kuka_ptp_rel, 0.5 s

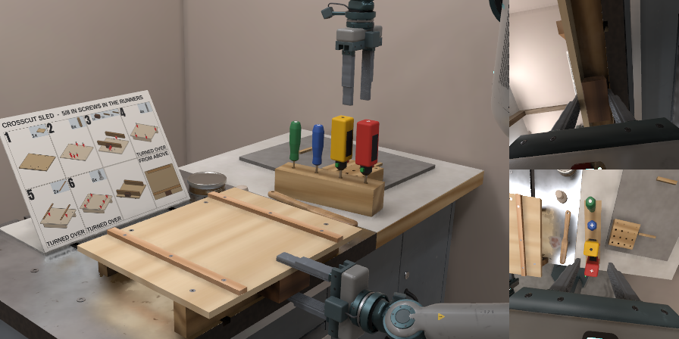R joints 61 95 -66 128 -90 85 64, 363 -511 278, -2 1 -100, -50 -86 0, 66. L joints -24 -7 -13 98 -66 23 142, 459 -28 42, 86 -51 0, 0 0 -100, 59. Torso joints 909. Base. Camera 310 1064 624, 18 -93 -32, -98 -19 1

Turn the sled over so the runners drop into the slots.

R: PTP_REL {A1 -0.07, A2 -0.06, A3 -0.08, A4 -0.08, A5 -0.09, A6 -0.09, A7 -0.02}
L: PTP_REL {A1 2.92, A2 9.94, A3 -12.25, A4 6.75, A5 -11.43, A6 -17.46, A7 18.97}
L: GRIP(19.6)
